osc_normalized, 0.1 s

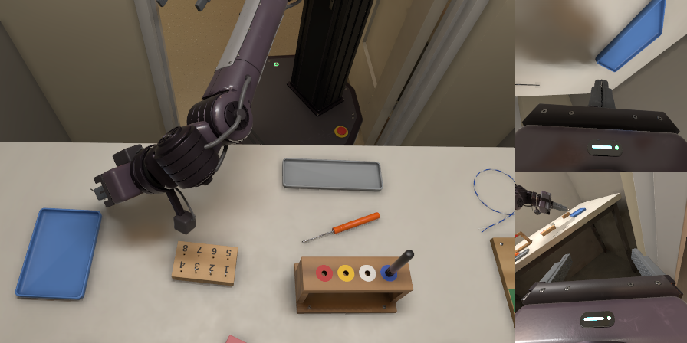R 337 -86 9, 87 45 -20, 37 -86 -34, 110. L 703 296 73, 52 -49 -70, 84 17 51, 1. Camera 715 679 721, -32 -37 -87, -81 59 5

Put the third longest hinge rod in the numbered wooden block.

[0.000, 0.000, 0.000, 0.000, 0.000, 0.000, -1.00, -0.002, 0.166, 0.042, 0.256, -0.145, -0.095, 1.00]
